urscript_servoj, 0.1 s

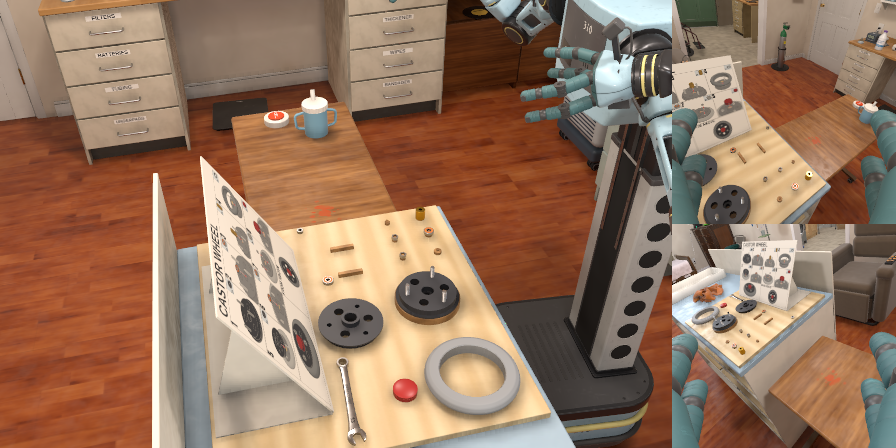R joints -7 48 52 116 117 -89 65, 392 -359 359, 56 77 -30, 75 -62 -22, 112, tips 19 -66 131, 19 66 131, -19 66 131, -19 -66 131. L joints -4 48 72 134 -68 90 -90, 332 340 447, 79 -55 -28, -55 -83 10, 112, tips 19 66 131, 19 -66 131, -19 -66 131, -19 66 131. Torso joints 740. Base. Camera 736 1267 942, -6 -79 -62, -99 11 -4
servoj([-0.1254, 0.8342, 0.9135, 2.0280, 2.0466, -1.5486, 1.1401]) # right
rq_move(0) # right
set_thumb([0.019, -0.066, 0.131]) # right
set_index([0.019, 0.066, 0.131]) # right
set_middle([-0.019, 0.066, 0.131]) # right
set_ring([-0.019, -0.066, 0.131]) # right
servoj([-0.0666, 0.8403, 1.2622, 2.3418, -1.1847, 1.5773, -1.5706]) # left
rq_move(0) # left
set_thumb([0.019, 0.066, 0.131]) # left
set_index([0.019, -0.066, 0.131]) # left
set_middle([-0.019, -0.066, 0.131]) # left
set_ring([-0.019, 0.066, 0.131]) # left
set_torso([0.740])
set_base([0.000, 0.000, 0.0000])

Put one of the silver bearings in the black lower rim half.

servoj([-0.1247, 0.8374, 0.9074, 2.0399, 2.0429, -1.5392, 1.1492]) # right
servoj([-0.0678, 0.8351, 1.2618, 2.3289, -1.1851, 1.5825, -1.5842]) # left
set_base([0.010, 0.025, 0.0068])
